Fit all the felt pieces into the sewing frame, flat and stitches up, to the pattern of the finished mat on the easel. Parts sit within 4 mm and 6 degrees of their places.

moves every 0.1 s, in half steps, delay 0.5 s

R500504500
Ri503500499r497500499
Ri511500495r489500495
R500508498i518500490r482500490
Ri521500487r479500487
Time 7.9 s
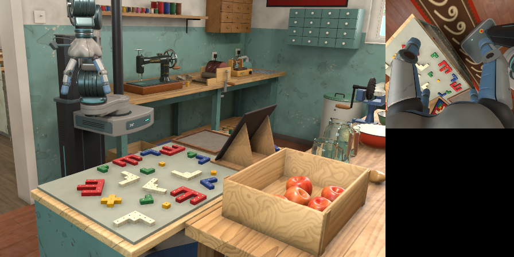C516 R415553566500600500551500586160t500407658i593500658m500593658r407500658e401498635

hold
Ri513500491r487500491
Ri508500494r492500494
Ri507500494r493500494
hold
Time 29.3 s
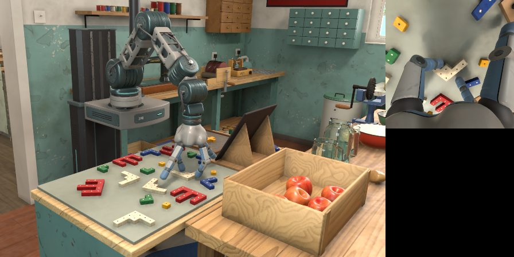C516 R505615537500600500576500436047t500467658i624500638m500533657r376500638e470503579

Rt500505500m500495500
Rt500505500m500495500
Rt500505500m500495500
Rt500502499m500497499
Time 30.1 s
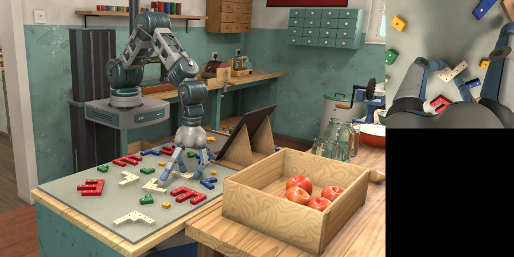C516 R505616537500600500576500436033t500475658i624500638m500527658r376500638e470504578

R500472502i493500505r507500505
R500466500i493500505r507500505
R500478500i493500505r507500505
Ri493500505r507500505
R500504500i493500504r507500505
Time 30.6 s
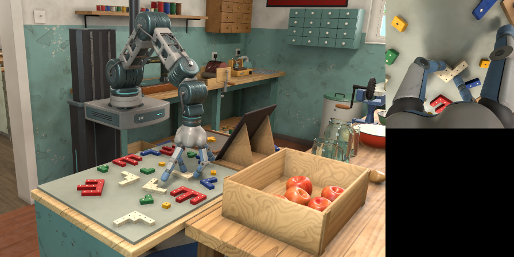C516 R505615537500600500576500436031t500475657i619500642m500526657r381500642e470503579

Ri493500504r505500503
Ri492500504r501500501
R500506512i493500504r498500499
R501502537i494500503r500500499
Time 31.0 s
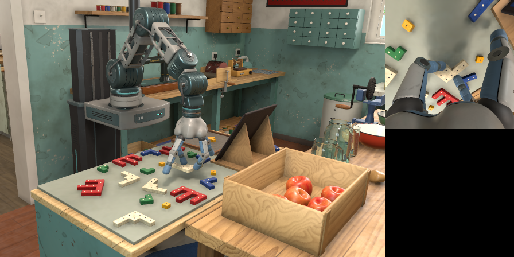C516 R505609537500600499576500436031t500475657i611500648m500526657r389500648e468500581

R506498566500498500500r498500499
R512498590
R515502603r503500501
R519506605r501500500
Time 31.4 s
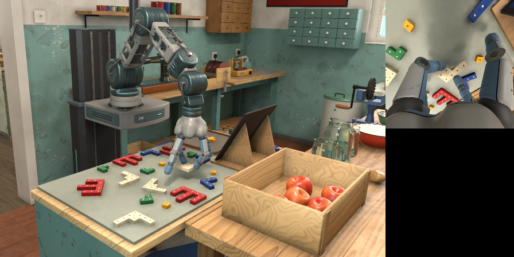C516 R505608537500600500576500436031t500475657i603500653m500526657r395500653e468500581

R523508604
R524508602r504500502
R523508604r506500503
R523508604e508488544
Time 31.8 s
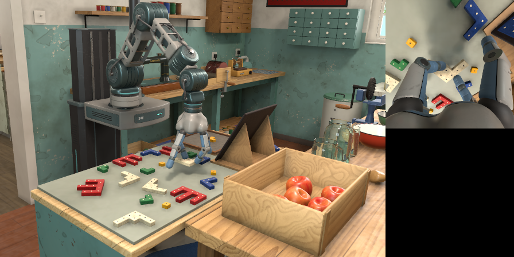C516 R506607549500600499577500436031t500475657i598500656m500526657r392500651e468495588

R523508604r505500502
R521506604
R521506606
R519506605
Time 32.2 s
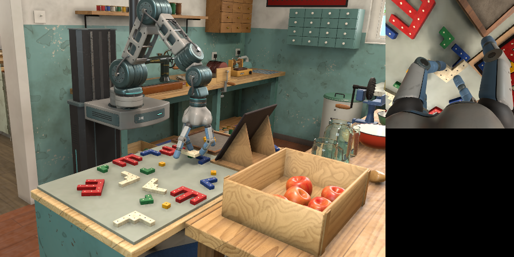C516 R511608571500600499577499436031t500475657i598500656m500526657r394500652e470491599

R517508605
R519508603
R521510604
R521512604
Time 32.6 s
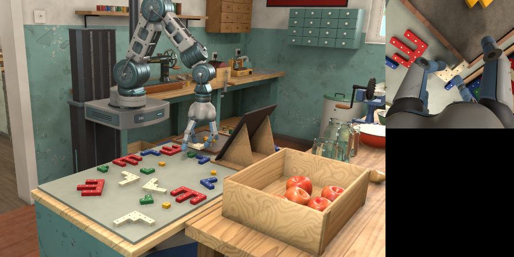C516 R516608593500600499577500436031t500475657i598500656m500526657r401500655e472488609

R520512599
R520512589
R517510570
R512510547
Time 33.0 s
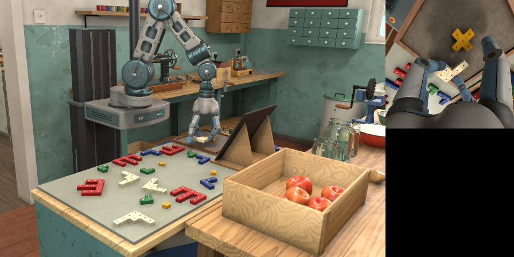C516 R520608615500600499577500436031t500475657i598500656m500526657r402500655e476487618

R505508527
R502506511
hold
hold
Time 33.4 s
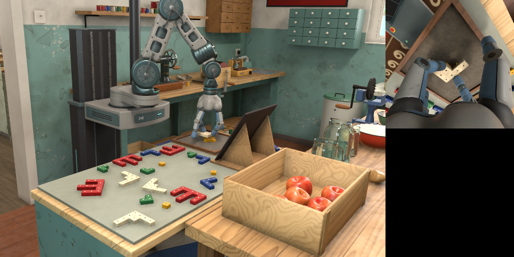C516 R525609635500600499577500436031t500475657i598500656m500526657r402500655e482487628

hold
R500506500
hold
hold
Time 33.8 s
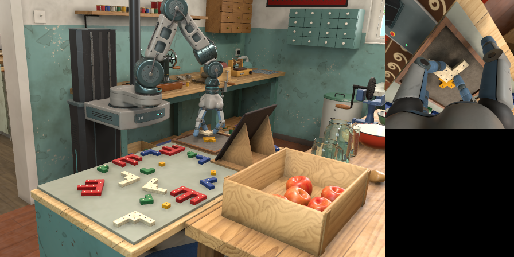C516 R526610642500600499577500436031t500475657i598500656m500526657r402500655e485487632

R500508500
R500512500500498500500
R500520500
R500524500
R500524500
R500520500
R500514500
